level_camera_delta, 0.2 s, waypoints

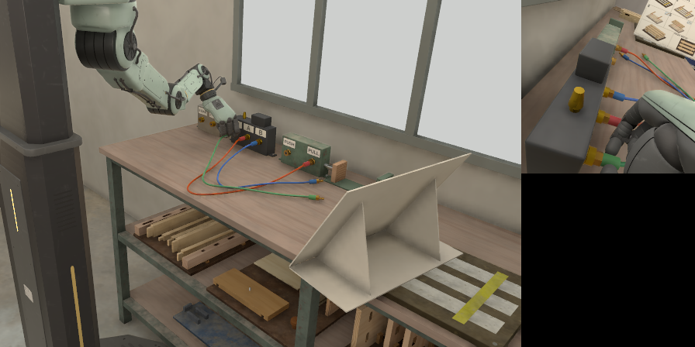R -85 653 1822, 20 96 18, 58 3 -81, 4, tips 20 39 128, 24 70 131, 8 54 76, -14 51 67. Base. Camera 694, 2 40 91, 100 -5 0

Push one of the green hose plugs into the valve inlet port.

R500499499500500500512t502491501i499511499m500498508r500498506 B500500500
